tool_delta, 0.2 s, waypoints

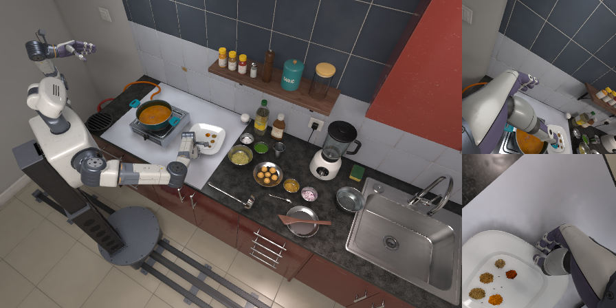R -190 1387 1059, 21 66 72, -19 75 -63, 0, tips 16 49 122, 21 62 125, 4 63 124, -13 64 121, -28 63 110. L -709 808 1229, 92 38 -8, -7 -4 -100, 96, tips 15 12 123, 21 -106 124, 4 -106 125, -13 -107 122, -28 -104 102. Base. Camera 2275, 1 80 60, 100 -1 0

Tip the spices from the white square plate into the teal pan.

R501501501500500500500t502512494i500489496m500498499r500499500l501500499 L500500500 B500500500
